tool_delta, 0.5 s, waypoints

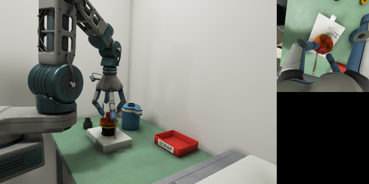R -115 238 765, 0 100 0, 96 0 27, 36, tips 0 -28 157, 123 0 139, 0 28 157, -123 0 139. Base. Camera 375, 1 19 98, 100 -5 0

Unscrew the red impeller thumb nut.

R501500499500500603487t500507500i501500500m500494500r500500499 B500500500
